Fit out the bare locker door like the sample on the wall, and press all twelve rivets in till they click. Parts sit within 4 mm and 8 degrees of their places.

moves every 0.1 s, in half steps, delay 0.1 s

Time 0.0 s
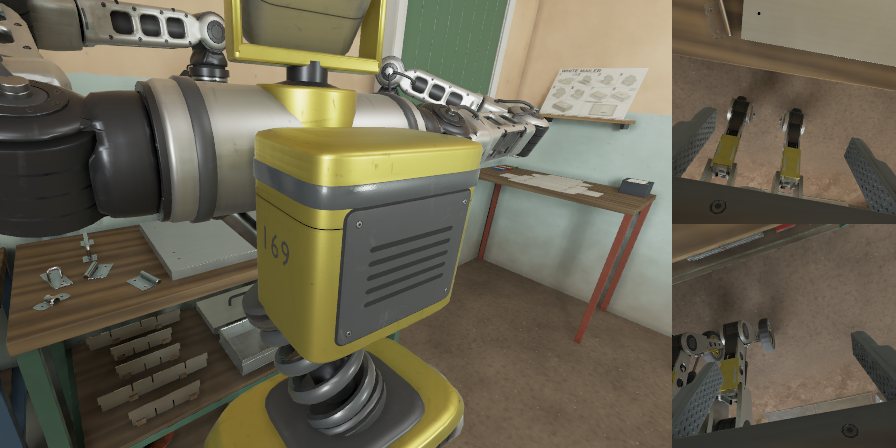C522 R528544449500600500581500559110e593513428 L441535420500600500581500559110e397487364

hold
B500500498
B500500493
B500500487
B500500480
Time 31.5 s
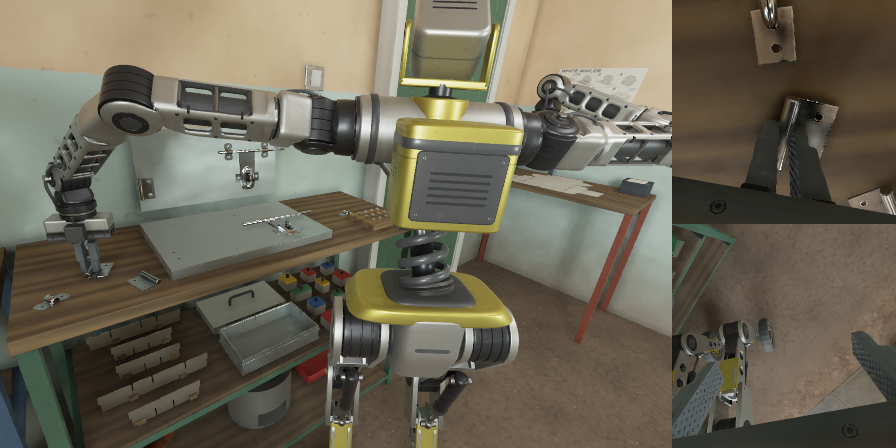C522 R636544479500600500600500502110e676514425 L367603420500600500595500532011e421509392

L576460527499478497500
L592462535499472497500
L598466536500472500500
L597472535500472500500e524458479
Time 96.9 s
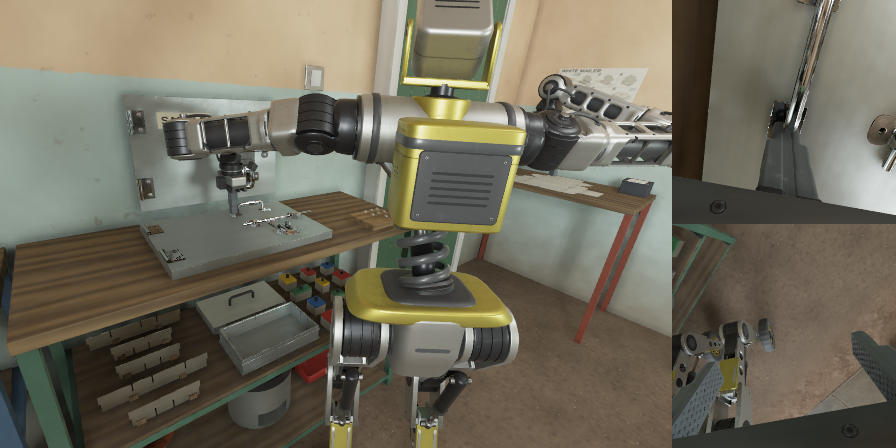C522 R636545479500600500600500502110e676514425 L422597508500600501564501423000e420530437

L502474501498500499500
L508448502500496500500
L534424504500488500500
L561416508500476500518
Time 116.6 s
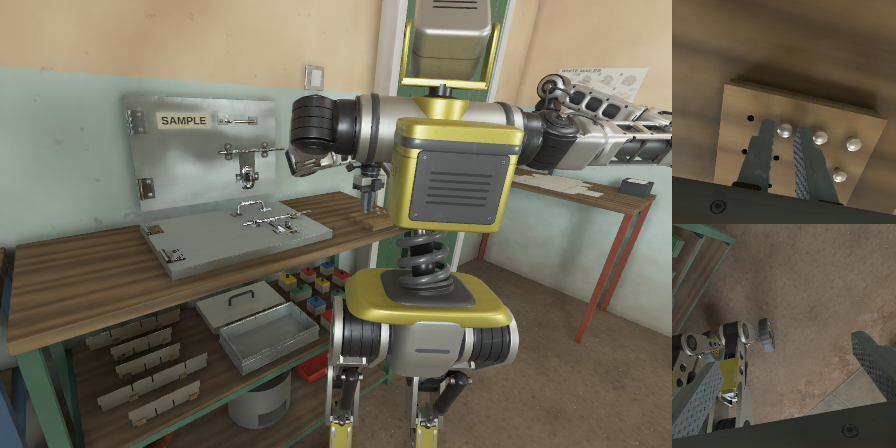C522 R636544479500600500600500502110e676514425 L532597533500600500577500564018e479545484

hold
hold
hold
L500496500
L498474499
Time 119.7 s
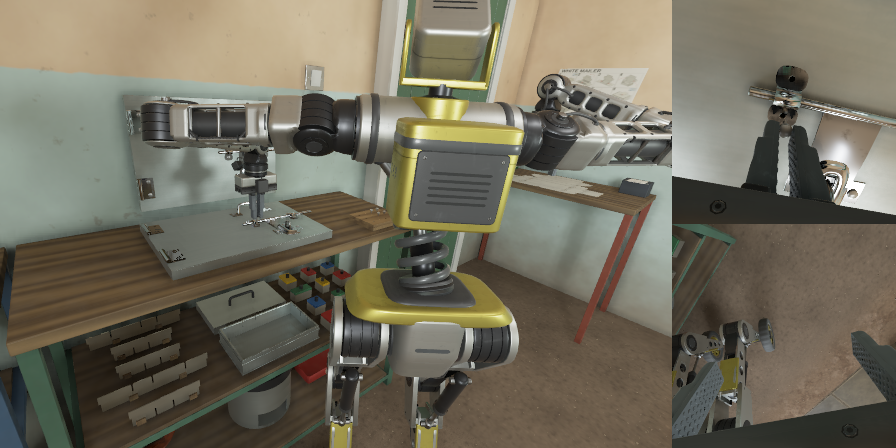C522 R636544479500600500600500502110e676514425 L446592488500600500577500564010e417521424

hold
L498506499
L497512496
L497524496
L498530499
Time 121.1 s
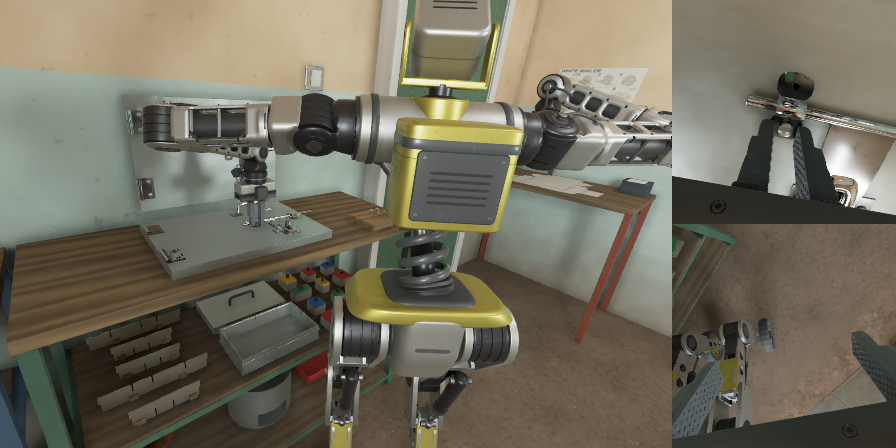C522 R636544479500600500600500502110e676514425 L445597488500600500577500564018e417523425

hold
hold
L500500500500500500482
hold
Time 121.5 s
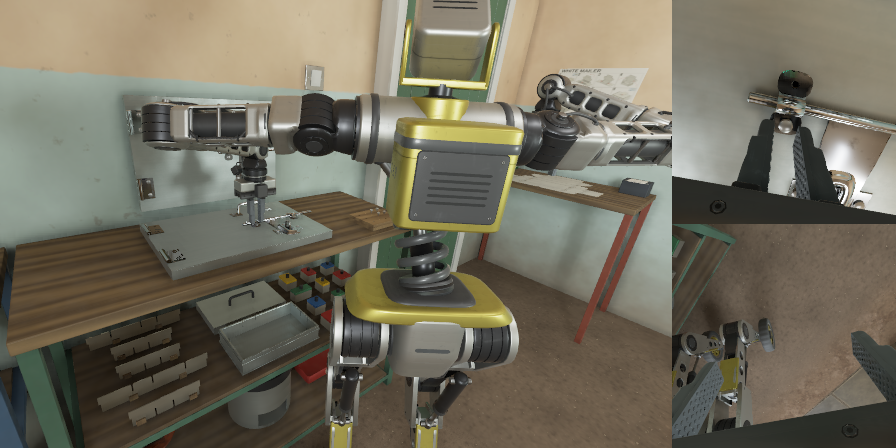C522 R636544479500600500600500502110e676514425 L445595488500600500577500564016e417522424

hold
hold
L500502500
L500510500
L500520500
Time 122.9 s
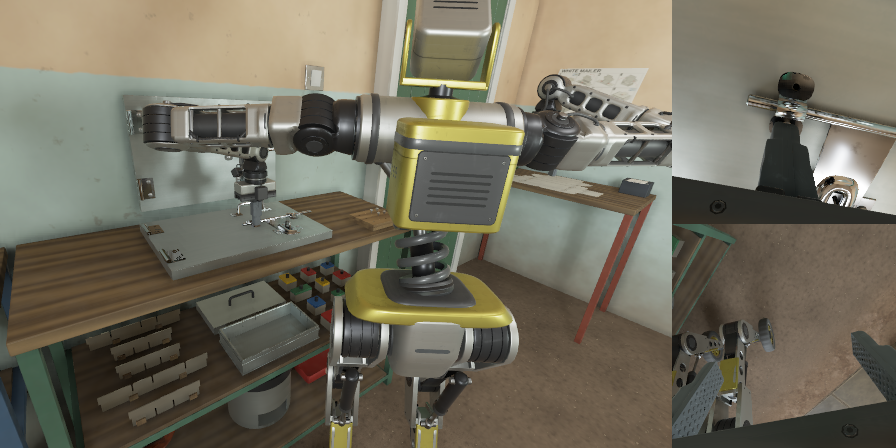C522 R636545479500600500600500502110e676514425 L445597488500600500577500564000e417523425

L568468530
L600484546500500500518
L618494555
L622496557
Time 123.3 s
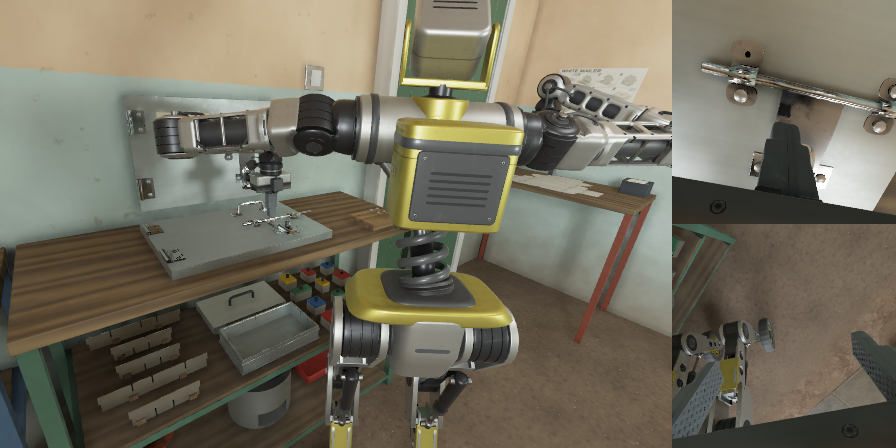C522 R636544479500600500600500502110e676514425 L459591494500600500577500564012e420530434

L622498557e565552607
L622500557
L623498558
L624498556
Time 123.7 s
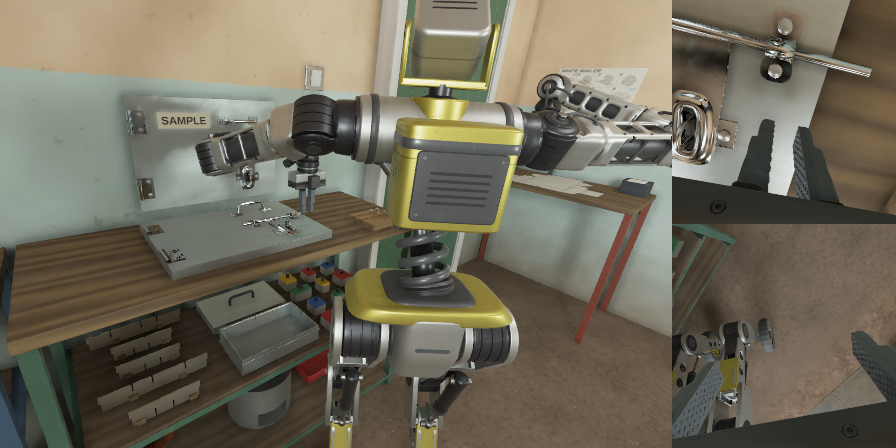C522 R636544479500600500600500502110e676514425 L484591506500600500577500564018e433542456

L622498555
L622498555
L622498555
L623498558e615488560
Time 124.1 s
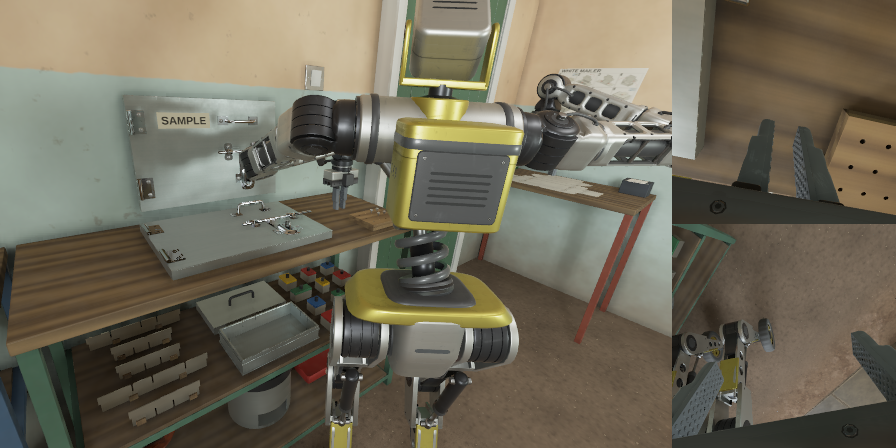C522 R636544479500600500600500502110e676514425 L511590518500600499577500564018e455547474

L620500556
L611504551
L582518537
L551528523
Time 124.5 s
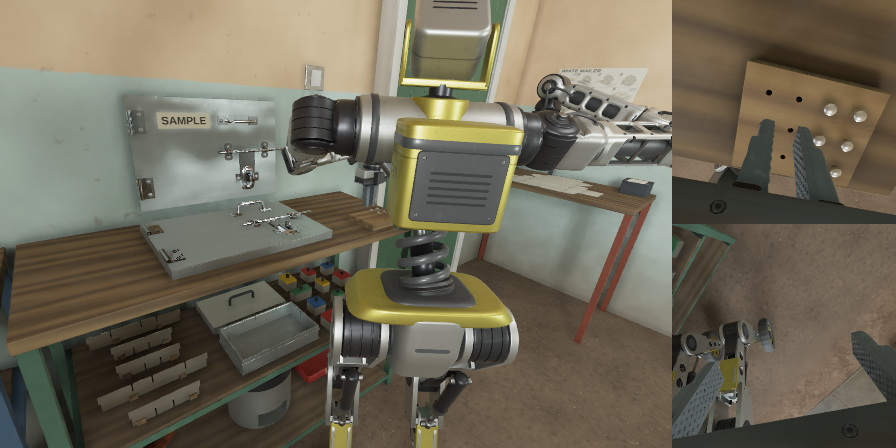C522 R636544479500600500600500502110e676514425 L536590529500600499577501564018e480544485

L521522511
hold
L499502502
hold
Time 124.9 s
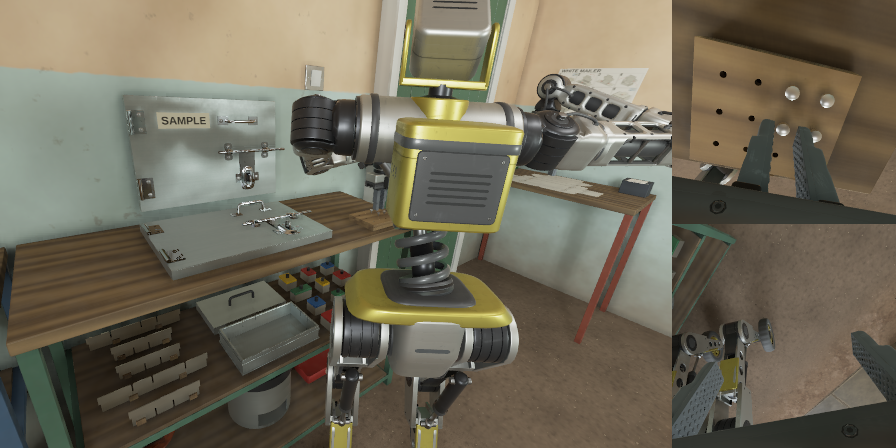C522 R636544479500600500600500502110e676514425 L543594532500600500577500564018e488544486

hold
L500512500
L499520502
L499518502
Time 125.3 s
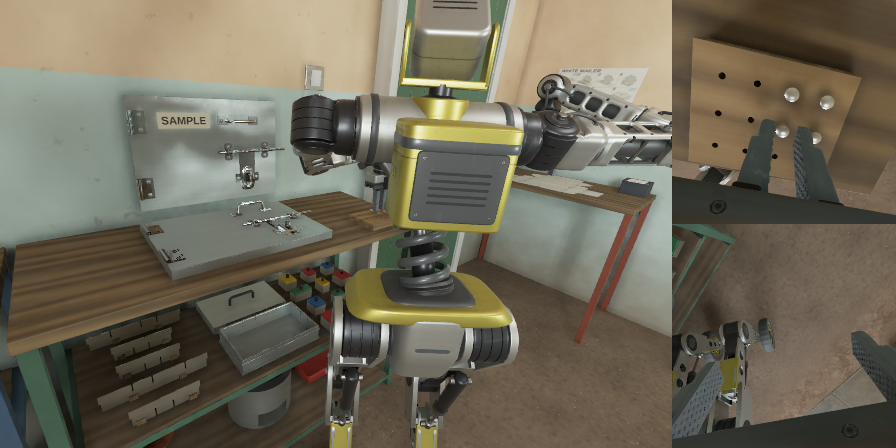C522 R636544479500600500600500502110e676514425 L543595533500600500577500564018e488544485

L500508500
hold
L500500500500500500482
hold
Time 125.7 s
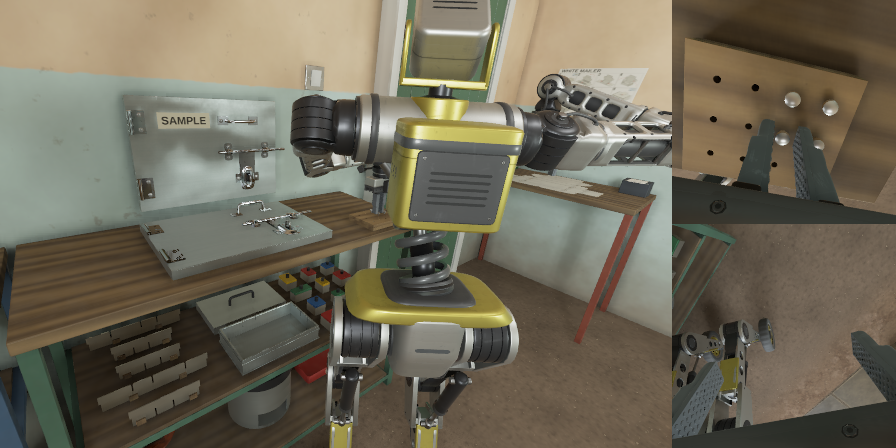C522 R636544479500600500600500502110e676514425 L543598533500600500577500564018e488545485

hold
hold
L500496500
L498474499
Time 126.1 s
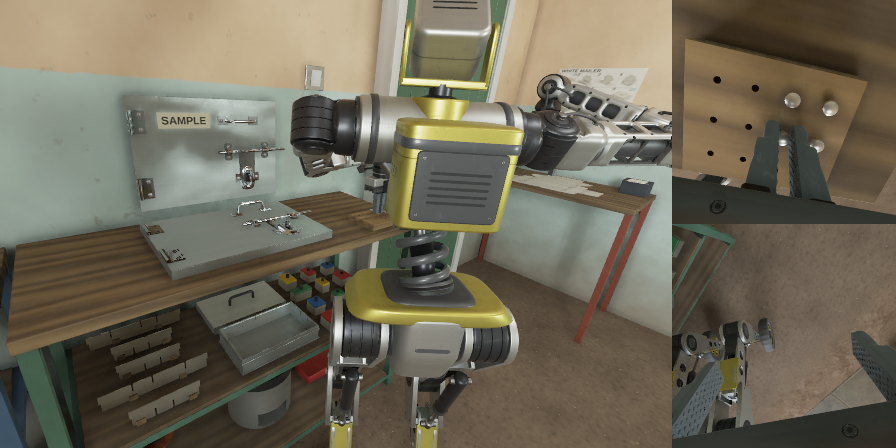C522 R636544479500600500600500502110e676514425 L542598533500600500577500564010e488545485

L488452496
L456440485
L422442472e414488493
L395460463e392494479
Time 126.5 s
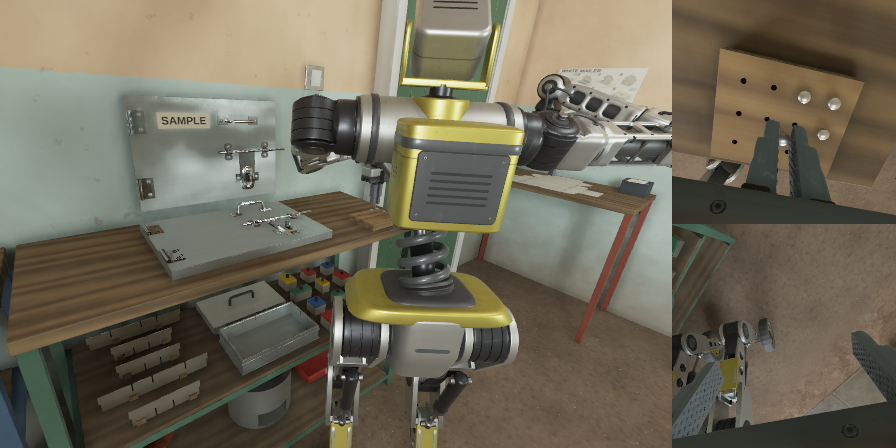C522 R636544479500600500600500502110e676514425 L536587531500600500577499564010e483543486

L382480459
L377498456
L377504456
L377508456
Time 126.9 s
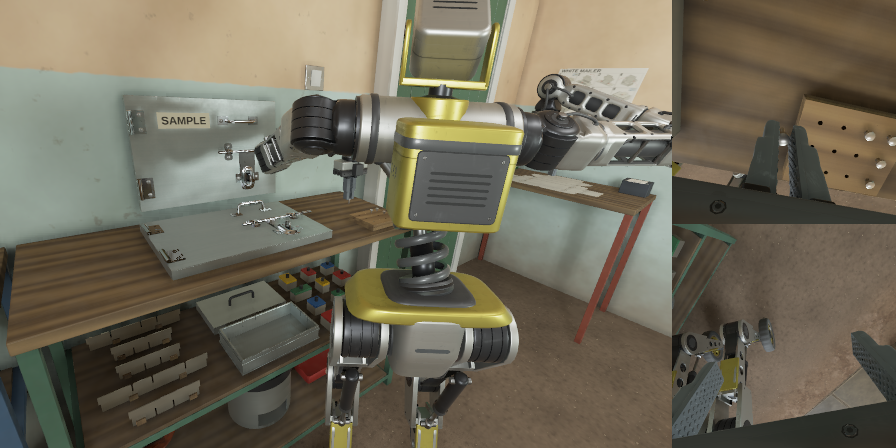C522 R636544479500600500600500502110e676514425 L512584522501600500577499564010e460543479

L378508457
L378508457
L378506457e414474417
L378506457e422466414
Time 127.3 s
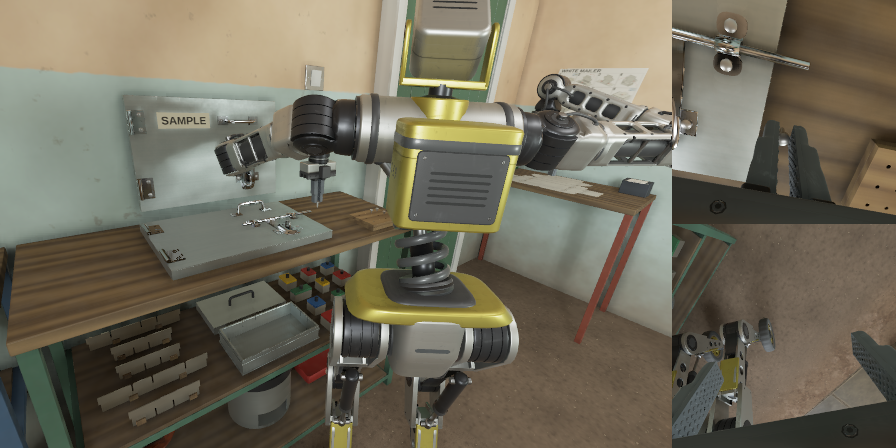C522 R636544479500600500600500502110e676514425 L486585513501600500577500564010e439542463

L378508457e433462410
L380508458
L380508458
L384508459
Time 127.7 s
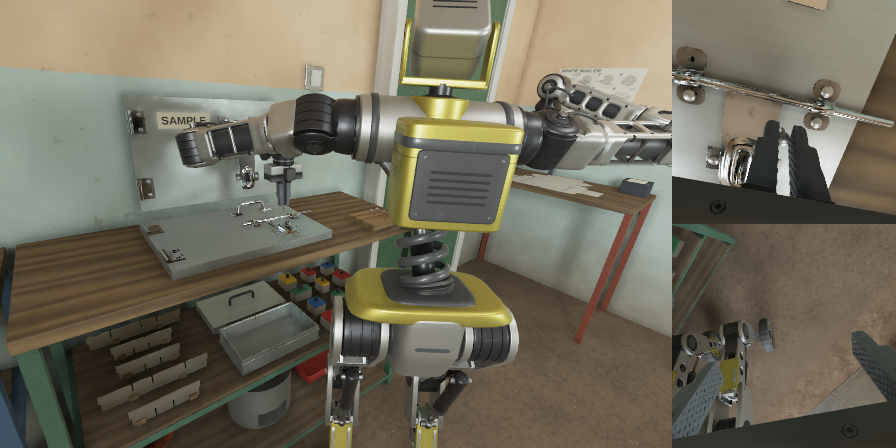C522 R636544479500600500600500502110e676513425 L460587504501600500577500564010e424534444

L391512463
L420522473
L453528483
L479520492
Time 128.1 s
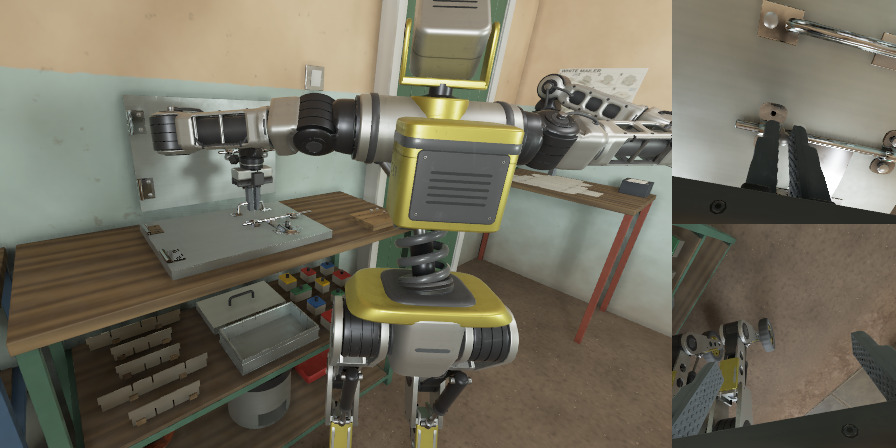C522 R636544479500600500600500502110e676513425 L440590497501600500577500564010e418526430

hold
hold
hold
L502512501
L501524503
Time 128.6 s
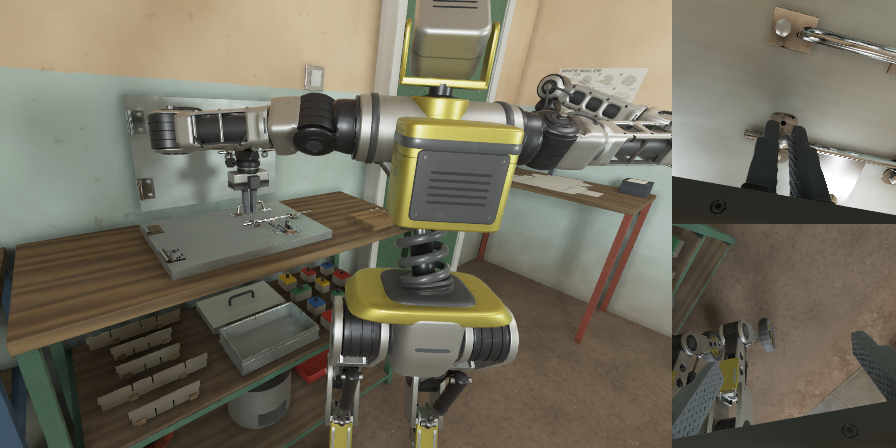C522 R636544479500600500600500502110e676513425 L438592496500600500577500564010e418525428

L500528500
L500522500
L500514500
L500508500500500500510
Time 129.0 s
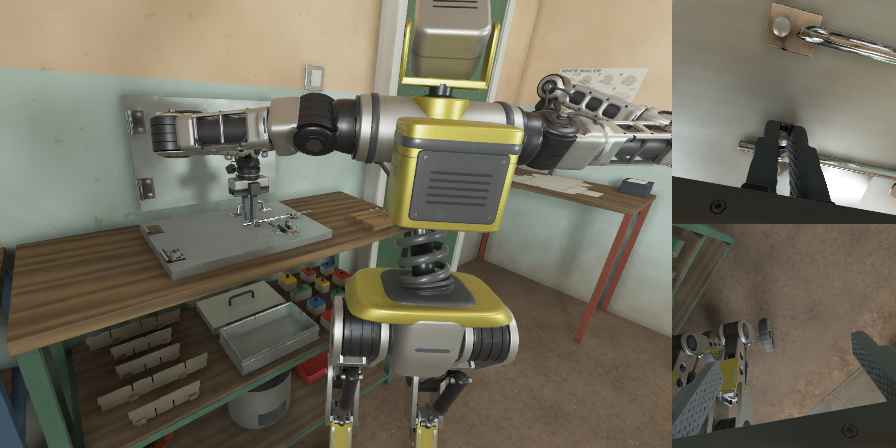C522 R636544479500600500600500502110e676513425 L438597497500600500577500564010e418527429

L500504500500500500508
hold
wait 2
L500492500
L500484500
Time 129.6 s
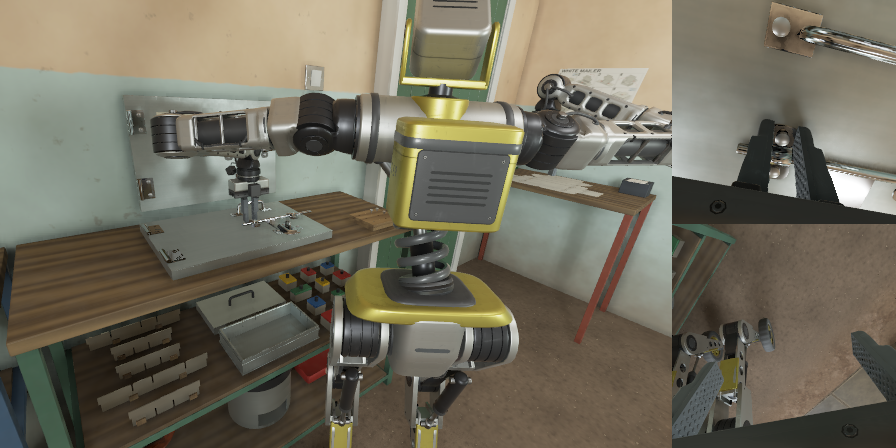C522 R636544479500600500600500502110e676513425 L438598497500600500577500564018e418527429

L500486500
hold
hold
L500500500500500500482
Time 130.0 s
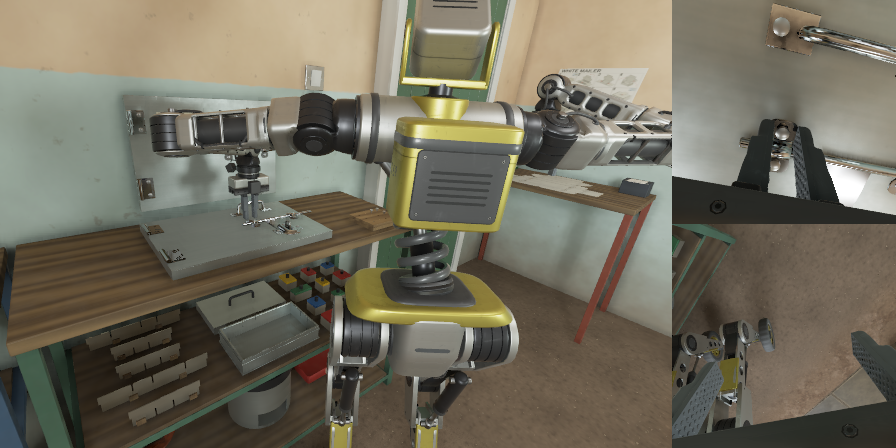C522 R636544479500600500600500502110e676513425 L438596497500600500577500564018e418526429

hold
hold
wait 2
L500510500
L500520500
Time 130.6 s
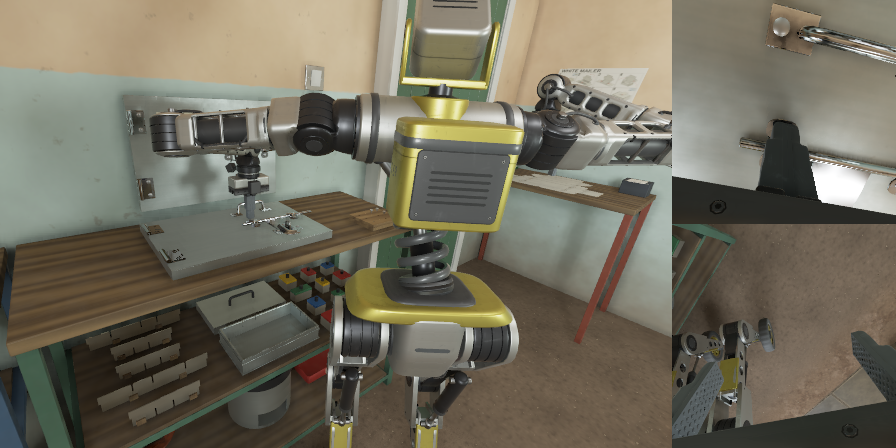C522 R636544479500600500600500502110e676513425 L438596496500600500577500564000e418526429

L500526500
L499530497
L499532497
hold
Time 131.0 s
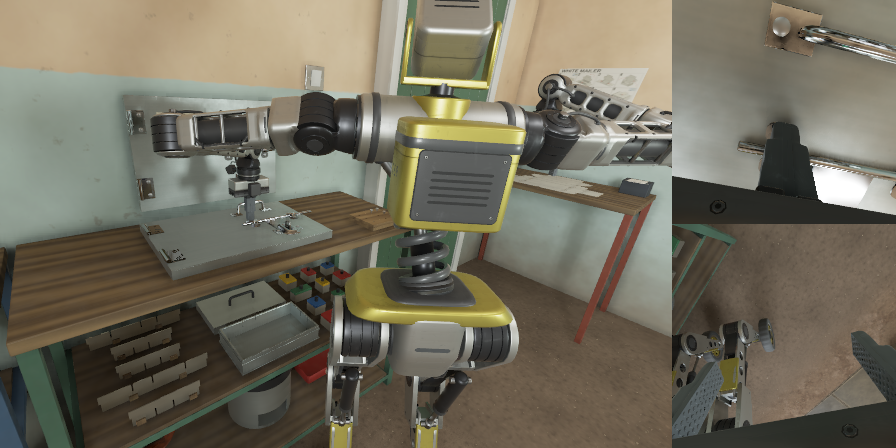C522 R636544479500600500600500502110e676513425 L438597497500600501577499564000e418527429

hold
L500514500
L502498501500502500500
L513480505500506500500
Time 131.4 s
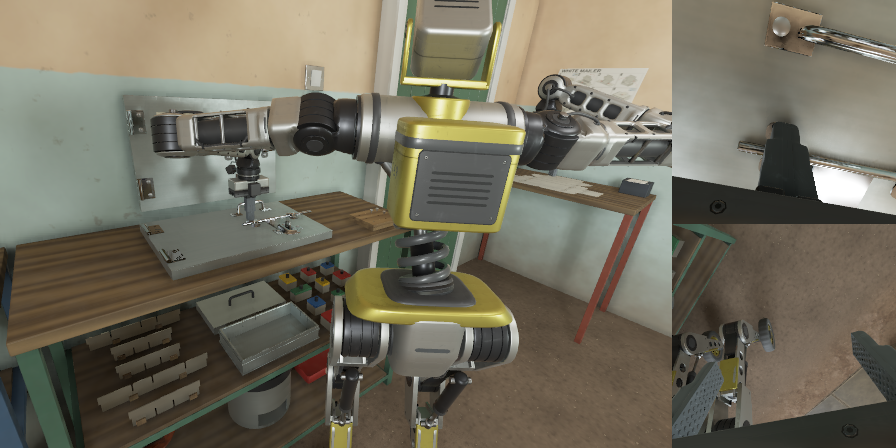C522 R636545479500600500600500502110e676514425 L438597497500600500577500564000e418527429

L533466510500512500500
L572470521500528500500
L605484531500542500518
L623494535500548500500e533544577
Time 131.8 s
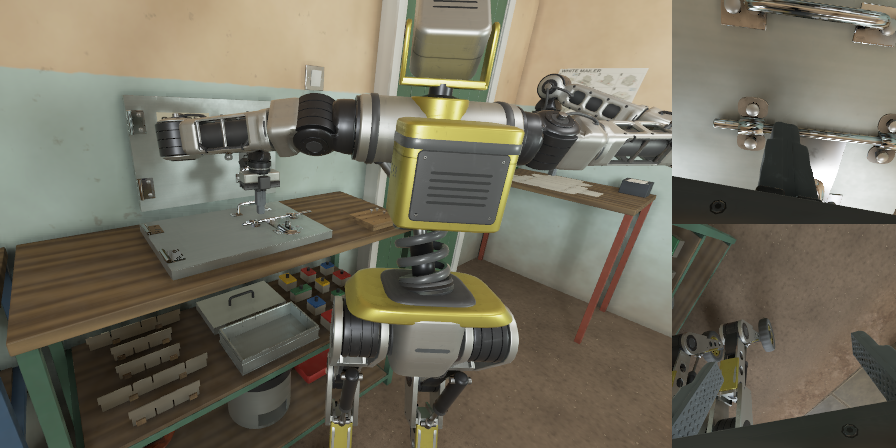C522 R636544479500600500600500502110e676513425 L449592500501600500586500551003e419529432

L629496538500550500500
L629496538502550501500
L629500538500550500500
L629500538500550500500
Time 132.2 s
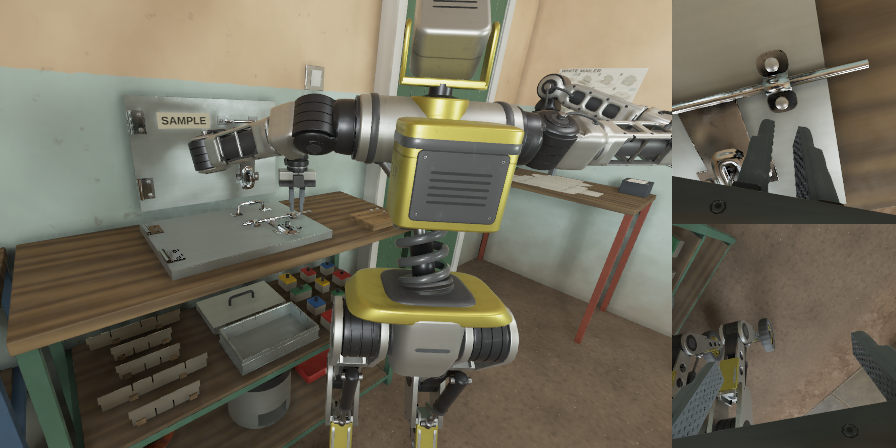C522 R636544479500600500600500502110e676513425 L476591507500600500599500517018e428539450

L629498538500550500500
L629498538500548500500
L629498538501548498500e594506576
L629498538501550498500e597496569
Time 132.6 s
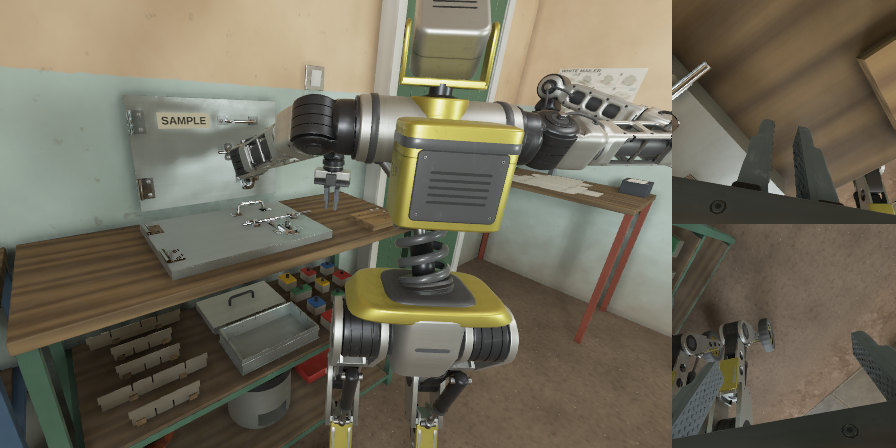C522 R636544479500600500600500502110e676513425 L504591515500600499598500481018e446545469

L627498537501550498500
L629498538501550498500
L630498536502550501500
L626500534502548501500
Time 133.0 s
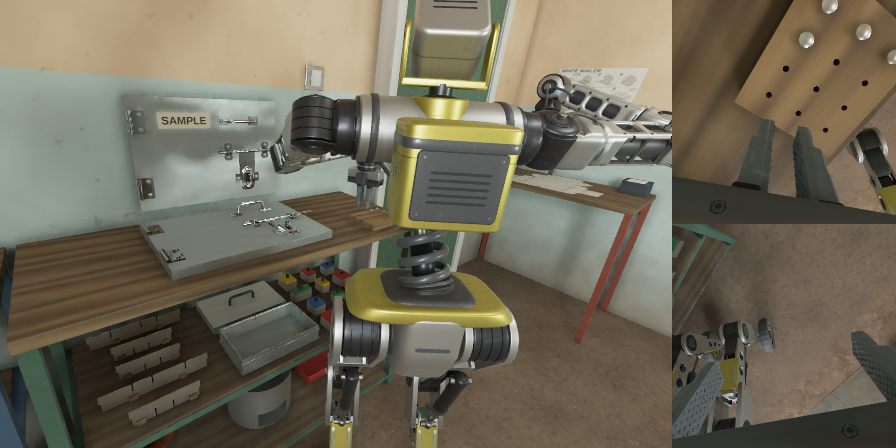C522 R636544479500600500600500502110e676513425 L531590524500600499584499446018e469544482

L617504534501544498500
L586518525501534498500
L551528514501520498500
L521522508501508498500
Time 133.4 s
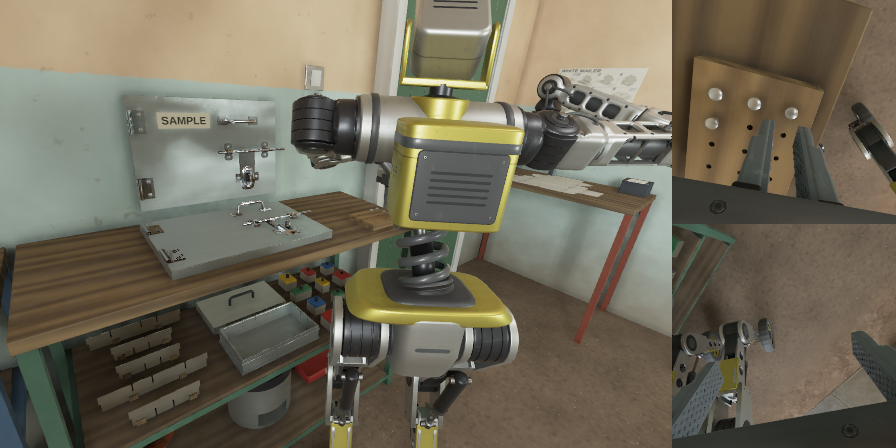C522 R636544479500600500600500502110e676513425 L553592529500600500565500424018e493540487

hold
hold
L500500500
L500502500500500500500
L500512500
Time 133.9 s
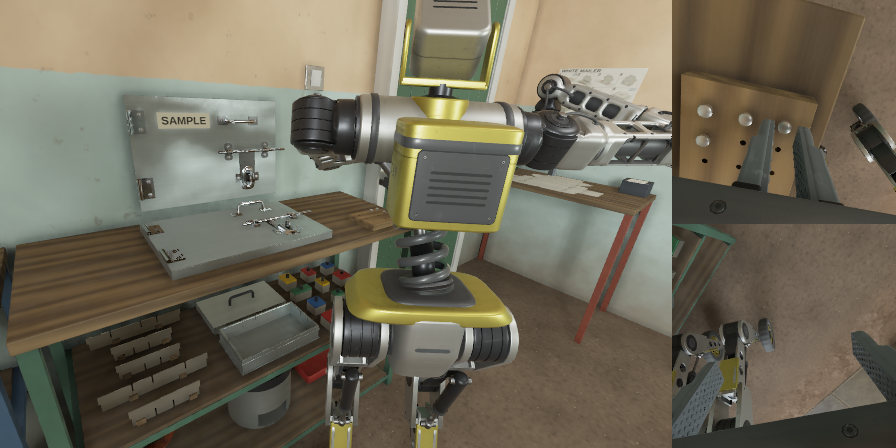C522 R636544479500600500600500502110e676514425 L554594530500600500564500423018e497540487

L501520498
L501516498
L500508500
hold
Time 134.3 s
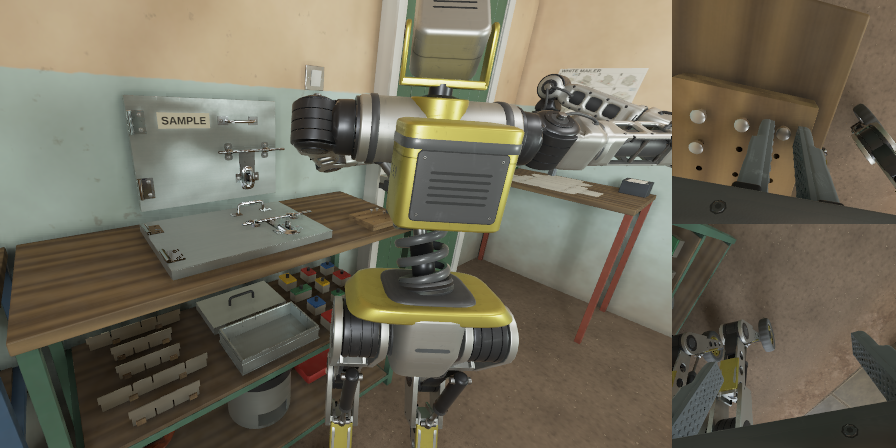C522 R636544479500600500600500502110e676514425 L555597530500600500564500423018e497542486

L500502500500500500482
hold
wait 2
L498496499
L496476498
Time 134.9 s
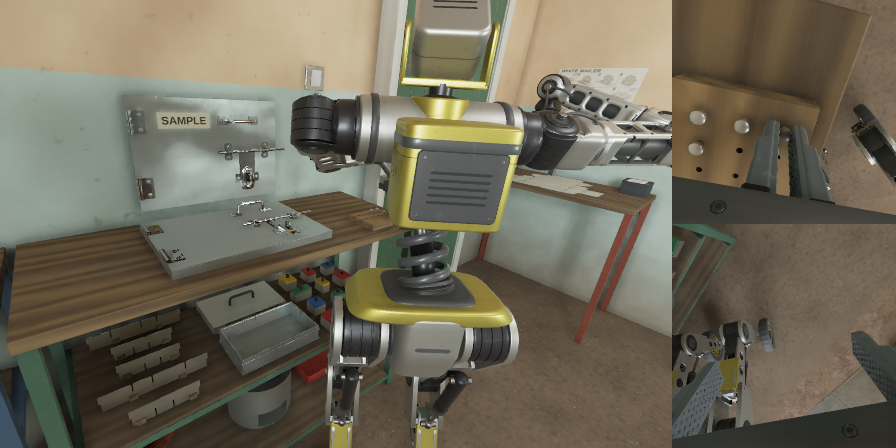C522 R636544479500600500600500502110e676514425 L555598530500600500564500423010e497542486

L490452493
L463440475e445484508
L433442455e407488502
L410462439
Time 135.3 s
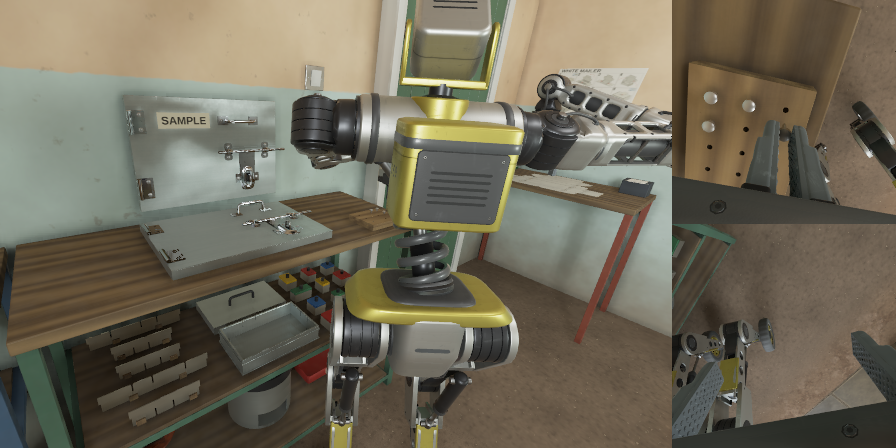C522 R636544479500600500600500502110e676514425 L551589528500600500564500423010e491539487

L399480429
L395494425
L395500425
L395506425
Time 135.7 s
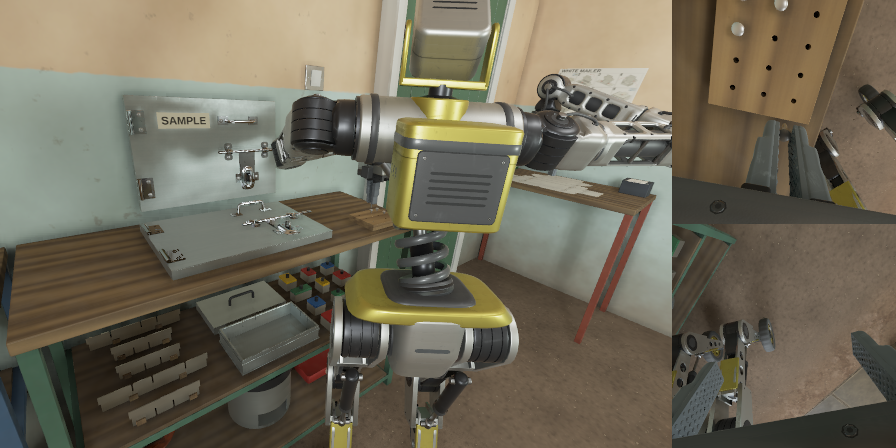C522 R636544479500600500600500502110e676514425 L531583514501600501564500423010e467541482

L395506425
L394504426
L393504428
L391504432
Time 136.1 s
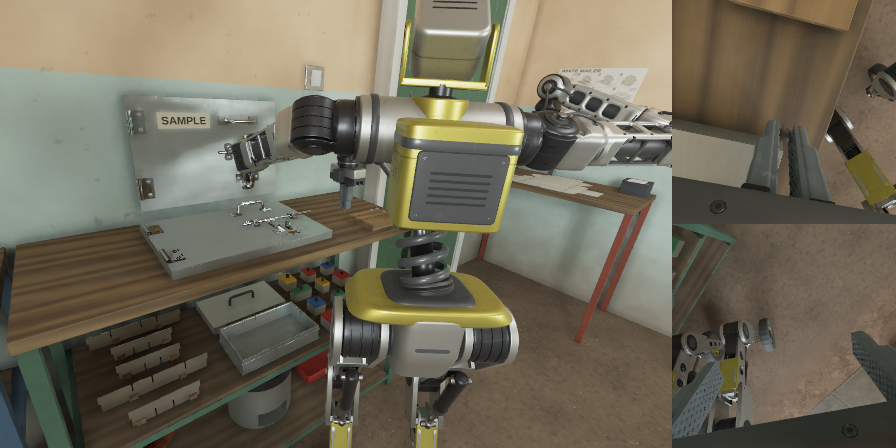C522 R636544479500600500600500502110e676514425 L509584498501600501564500423010e444542468

L387504439
L383504448
L382504454
L381504456
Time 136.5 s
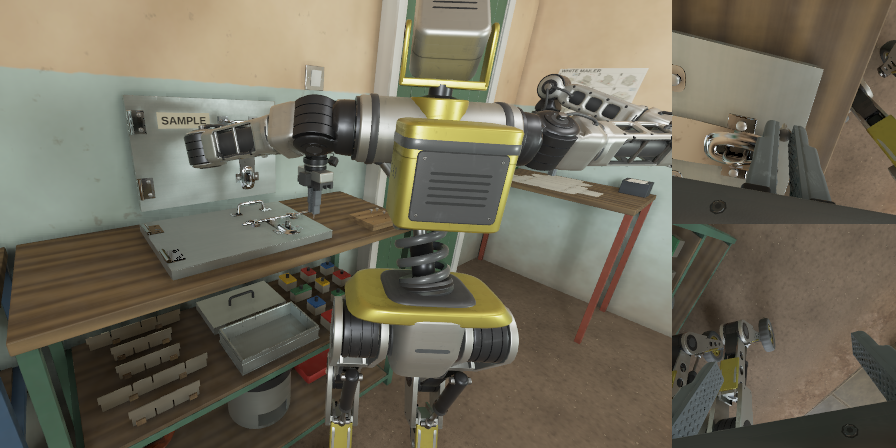C522 R636544479500600500600500502110e676514425 L485585485501600500564500423010e424534445

L382504454
L385502444
L389502435
L396502427e513408386
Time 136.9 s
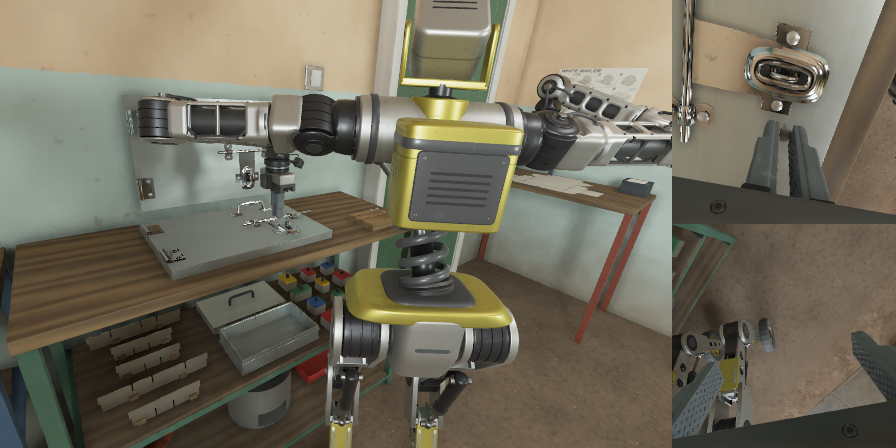C522 R636544479500600500600500502110e676514425 L460586475501600500564499423010e416516419

L401502421e526418395
L404502416e536424402
L406502410e542432416
L412502409e545444429
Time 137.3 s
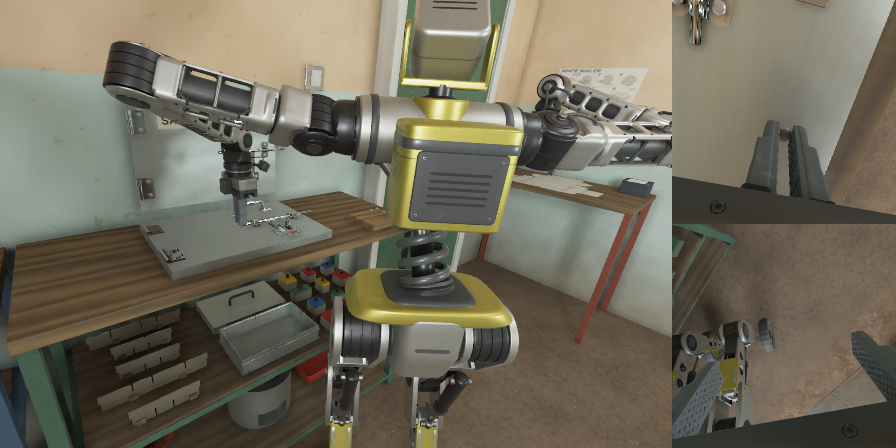C522 R636544479500600500600500502110e676514425 L439586458501600500564499423010e421498397

L414504408e544458435
L418506409
L426510416
L446522437
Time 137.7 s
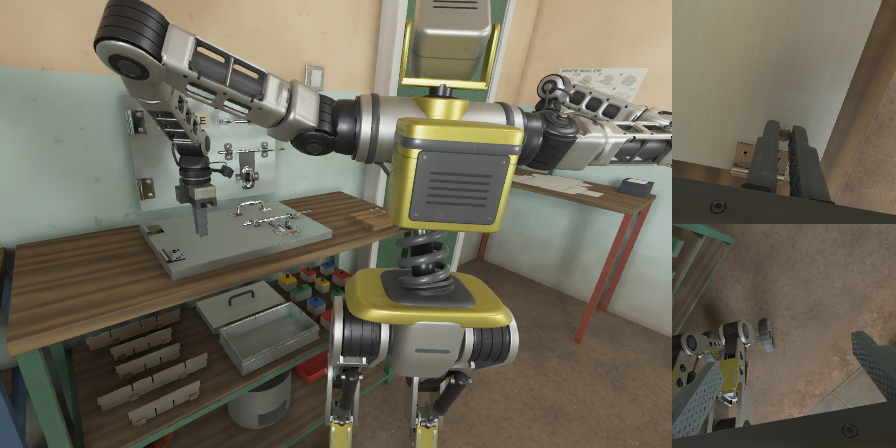C522 R636544479500600500600500502110e676514425 L420587439501600500564500423010e430489382

L469530464
L487522487
hold
hold
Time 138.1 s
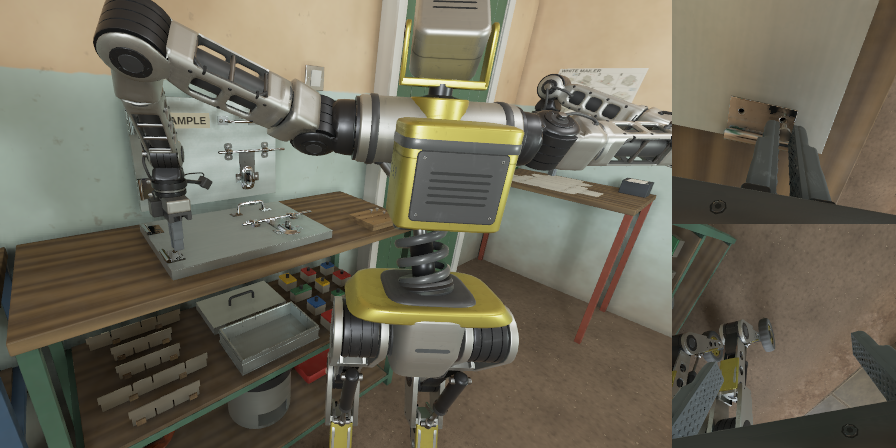C522 R636544479500600500600500502110e676514425 L412592430501600500564499423010e432489380

L502500501
L500502500
L501508503
L501514503
L501524503
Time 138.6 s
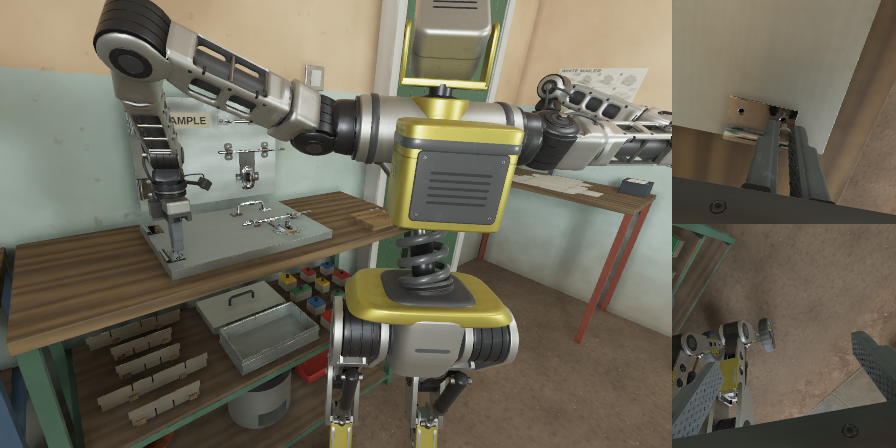C522 R636544479500600500600500502110e676514425 L412592430501600500564499423010e431489380

L500530500
L500522500
L500510500500500500510
L503504499500500500508
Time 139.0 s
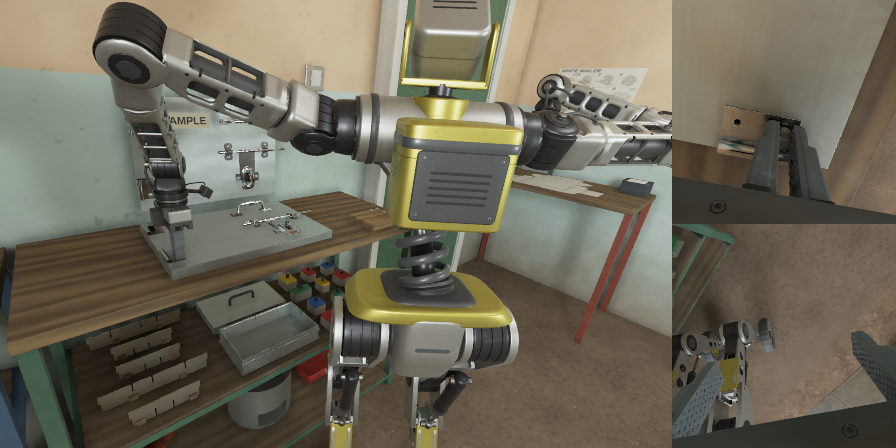C522 R636544479500600500600500502110e676514425 L412598430500600500564500423010e429491383

L501500498
L500490500
L500484500
L500488500
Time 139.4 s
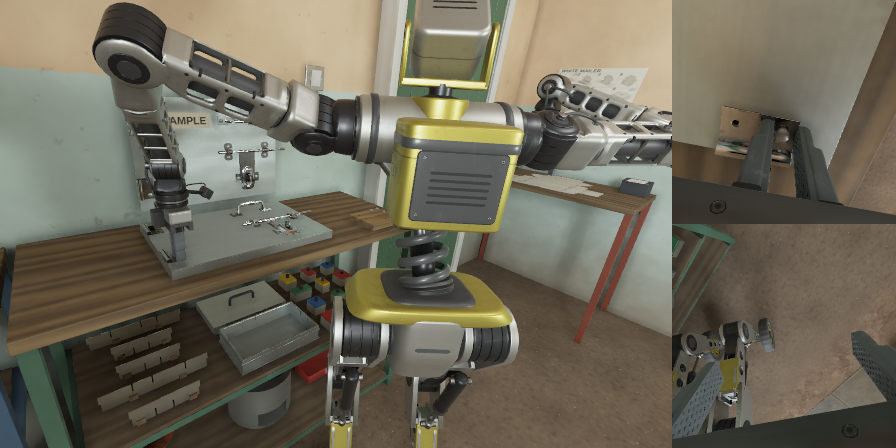C522 R636544479500600500600500502110e676514425 L412597430500600500564500423018e429491383

hold
hold
L500500500500500500482
hold
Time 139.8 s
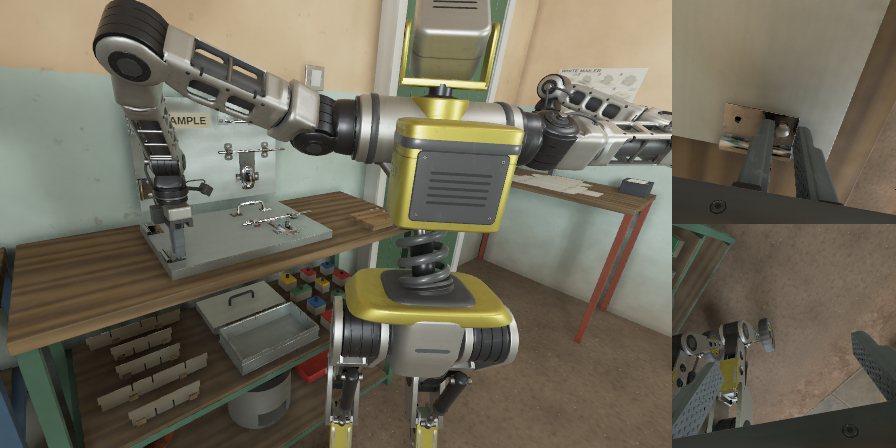C522 R636544479500600500600500502110e676514425 L412596430500600500564500423018e430490382

hold
hold
L500502500
L500510500
L500518500
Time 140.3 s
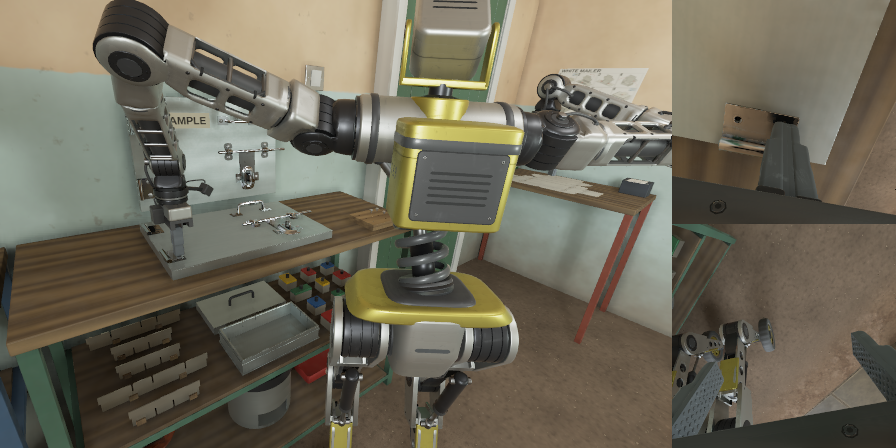C522 R636544479500600500600500502110e676514425 L412596430500600500564500423000e430490382

L500524500
L500530500
L500532500
hold
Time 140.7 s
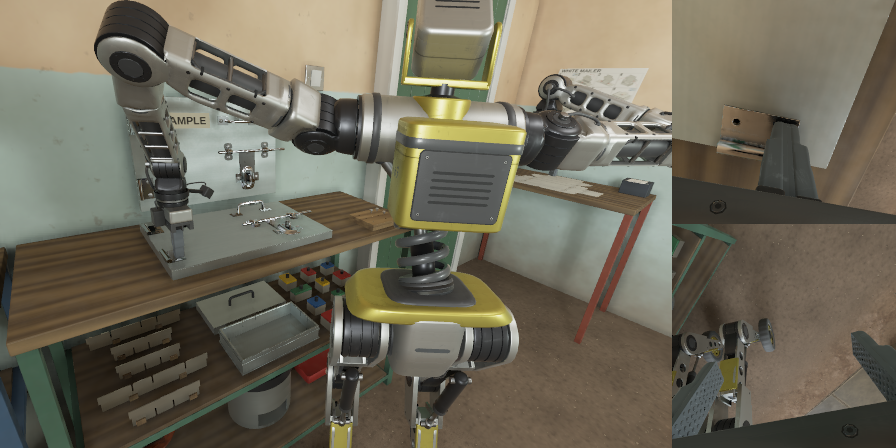C522 R636545479500600500600500502110e676513425 L412597430499600500564500423000e429491383

hold
L500516500
L502498501
L506478505e511492488
